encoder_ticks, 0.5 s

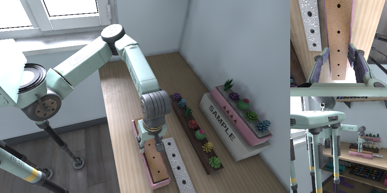R joints -33 104 82 122 74 89 1, 571 -202 842, 0 0 -100, -100 2 0, 54. Torso joints 575. Base. Camera 447 -439 1423, 24 61 -75, 95 -32 4
1677,3235,2986,3436,2888,3056,2057,54,575,0,0,2048

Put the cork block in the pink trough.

1677,3229,2998,3440,2900,3048,2054,44,575,0,0,2048
